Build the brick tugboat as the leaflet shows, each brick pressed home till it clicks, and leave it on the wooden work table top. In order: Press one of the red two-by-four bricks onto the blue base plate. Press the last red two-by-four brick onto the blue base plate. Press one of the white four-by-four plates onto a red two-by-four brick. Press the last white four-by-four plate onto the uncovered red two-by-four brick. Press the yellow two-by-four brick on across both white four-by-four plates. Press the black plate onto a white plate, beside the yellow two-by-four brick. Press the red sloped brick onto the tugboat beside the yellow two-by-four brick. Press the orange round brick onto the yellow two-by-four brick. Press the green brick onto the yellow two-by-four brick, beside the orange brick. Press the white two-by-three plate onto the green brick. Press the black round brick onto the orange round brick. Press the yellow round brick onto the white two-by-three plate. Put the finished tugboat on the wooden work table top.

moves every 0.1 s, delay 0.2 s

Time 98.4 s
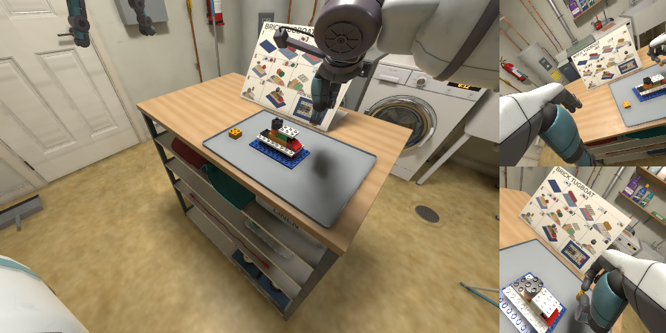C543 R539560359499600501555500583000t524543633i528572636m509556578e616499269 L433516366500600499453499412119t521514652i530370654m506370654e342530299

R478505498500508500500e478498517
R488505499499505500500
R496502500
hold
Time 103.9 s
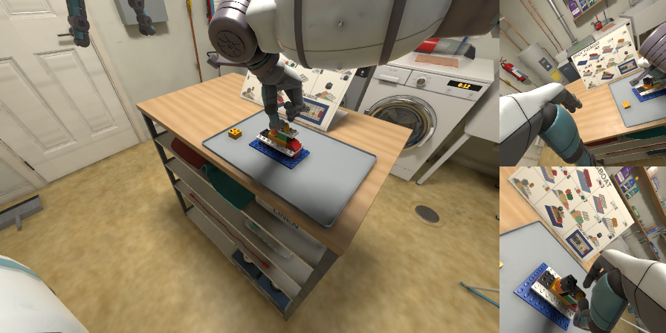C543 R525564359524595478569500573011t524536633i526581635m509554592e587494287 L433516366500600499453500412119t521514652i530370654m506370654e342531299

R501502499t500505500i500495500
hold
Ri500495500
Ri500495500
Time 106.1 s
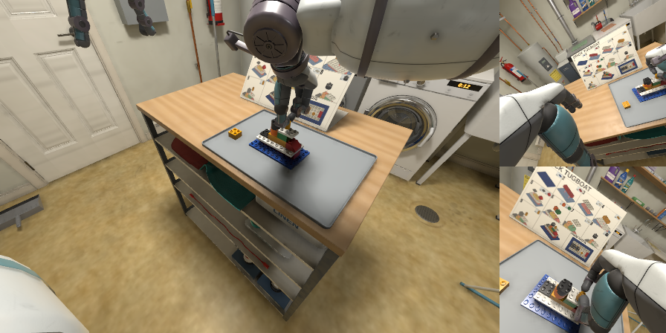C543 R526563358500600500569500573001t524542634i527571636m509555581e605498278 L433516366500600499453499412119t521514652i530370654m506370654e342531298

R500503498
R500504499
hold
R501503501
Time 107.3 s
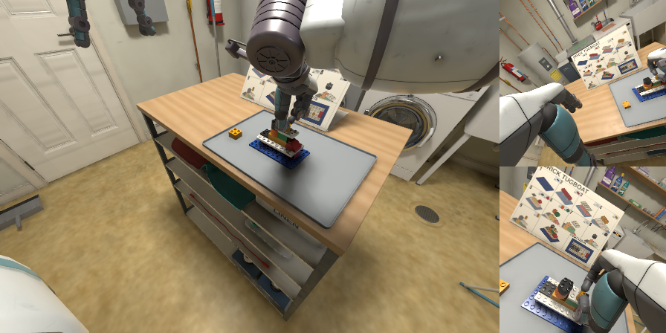C543 R526565358499600506569496573001t524542633i527571636m509556579e607500277 L433516366500600499453500412119t521514652i530370654m506370654e342531299

R500505500
R500506500
R500504500
R500504500
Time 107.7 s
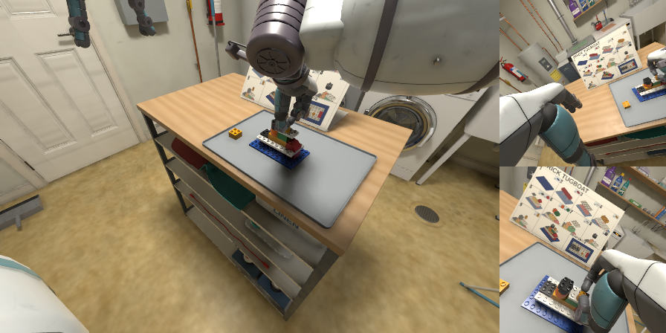C543 R526566358499600506569496573001t524542633i527571636m509556579e607500277 L433516366500600499453500412119t521514652i530370654m506370654e342531299

hold
hold
R500501500t501504499i501496499
R500500500t500500501i500499500
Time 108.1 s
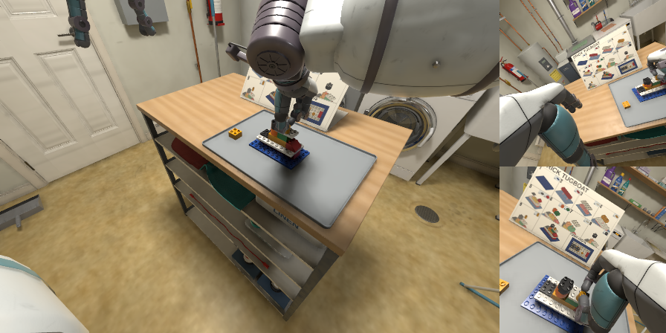C543 R526566358499600507569496573001t524542633i527571636m509556579e607501277 L433516366500600499453500412119t521514652i530370654m506370654e342531299

Rt500499500i500501500
R500499500
R500492500t500498500i500502500
R499485501499500500500t500499500m500499503e498491498
R495481507498500500500t500497500i499505500m500499507e490487502
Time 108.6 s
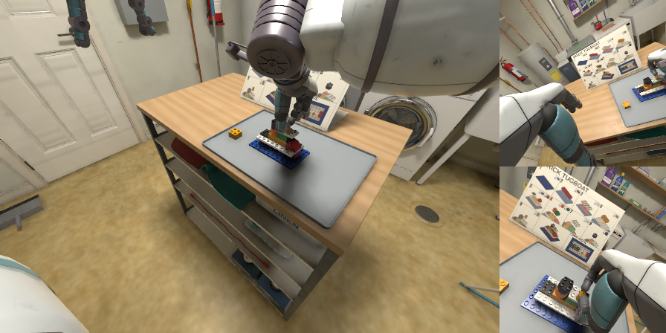C543 R526564358499600506569496573002t524541634i527572636m509556579e607500277 L433516366500600499453499412119t521514652i530370654m506370654e342531299

R491482514496501499500t500494499i499508499m500500507
R489489517496501499500t500490501i499510499m500500508
R490497516497500499500t500489501i499511499m500500507
R495500509t500491500i499509500m500499506
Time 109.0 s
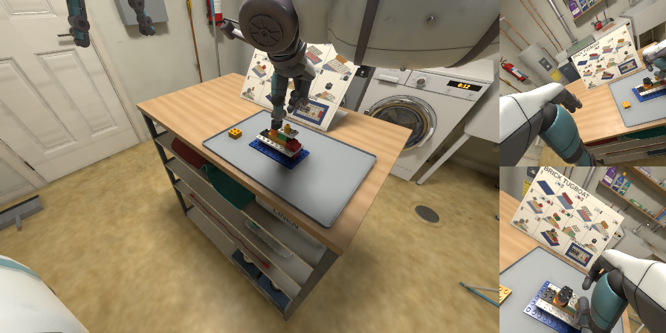C543 R523557363500600501569499572012t524535633i526580635m509555587e601496280 L433516366500600499453500412119t521514652i530370654m506370654e342531299

R499500503500500500500t500496499
hold
Rt500501500
hold
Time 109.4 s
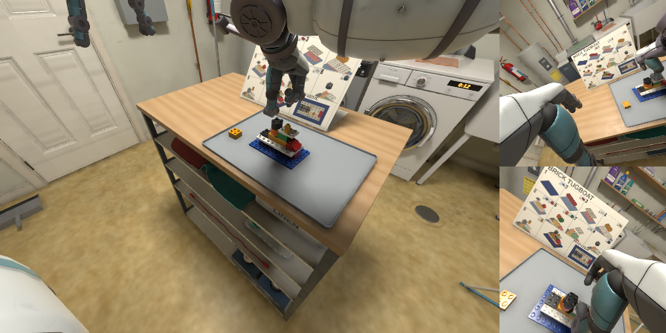C543 R522557365500600500569500572024t524527633i525589635m509554593e599496281 L433516366500600499453499412119t521514652i530370654m506370654e342531299

Rt501498504i499504506m499500505
Rt501487515i500517517m499504525
Rt500473519i502531518m497531550
Rt497464513i504530510m497559552
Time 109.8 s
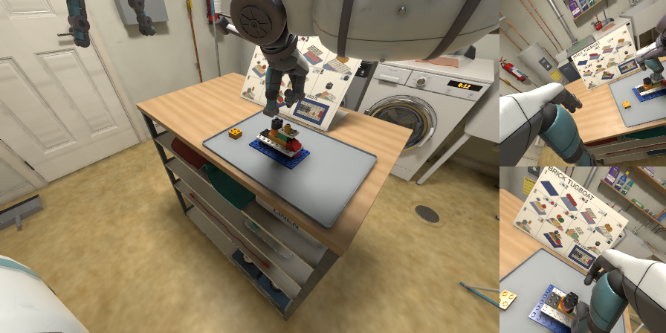C543 R522557365500600500569500572030t525524639i524595644m508554601e599496281 L433516366500600499453499412119t521514652i530370654m506370654e342531299

Rt499473505i505522502m499569534
Rt498487500m501540513
Rt499495499m501523501
Ri501501500
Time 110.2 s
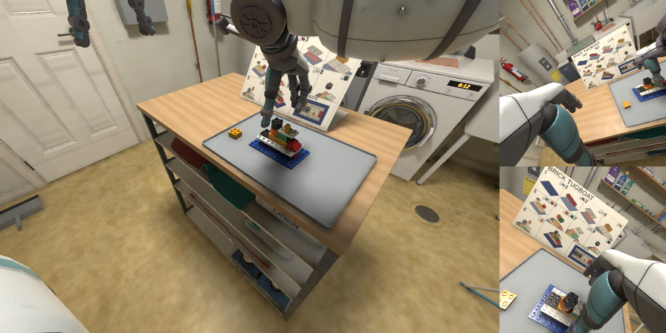C543 R522557365500600500569500572116t523488653i529629653m506622655e599496281 L433516366500600499453500412119t521514652i530370654m506370654e342531299

hold
Ri500498501m500501500
R500502500t500503501i500492501m500496500
R500506499t500507501i500488501m500492500
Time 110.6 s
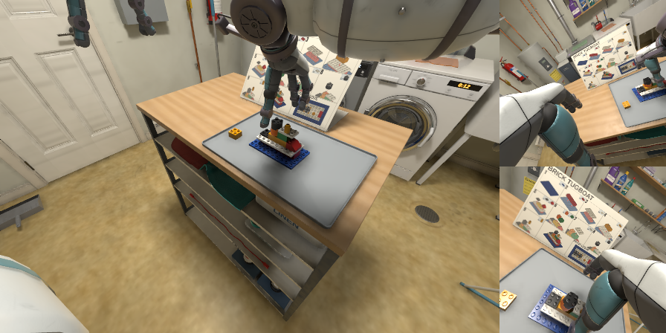C543 R522557365500600500569500572119t522486652i530630653m506630655e599496281 L433516366500600499453499412119t521514652i530370654m506370654e342531299

R500511499t500510501i500488500m500490500
R500514500t499511501i500490500m500489500
R500517500t499510500i500490500m500489500e499506503
R499520500t500511500i500489500m500489500e499506503
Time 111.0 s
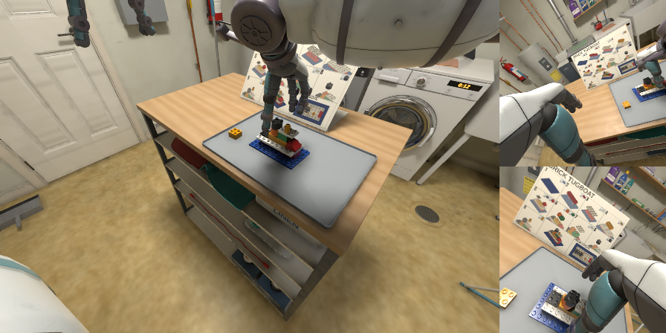C543 R522561365500600500569500572100t522497653i530615655m506619655e599499282 L433516366500600499453500412119t521514652i530370654m506370654e342531299

R500521500t500510500i500495500m500489500
R500521500t500510500i500496500m500495500
R500520500t500503500i500497500m499495500
R500518500t500503500m499496500
